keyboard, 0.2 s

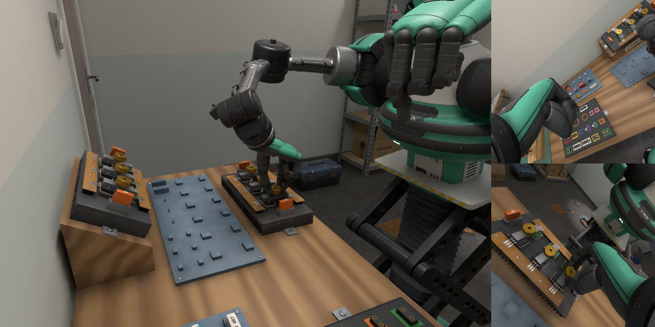R 64 316 634, 1 100 1, 79 -1 62, 18, tips 15 30 124, 23 64 125, 7 63 124, -10 40 60, -21 40 54. L 181 82 355, 0 100 0, 93 0 38, 0, tips 21 -44 81, 17 -48 125, 6 -43 74, -10 -40 66, -22 -38 60. Base. Camera 387, 0 38 93, 100 0 0

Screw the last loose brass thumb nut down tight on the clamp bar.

R> w1 e19 x14 ring 0 1 -2 little -1 0 -1
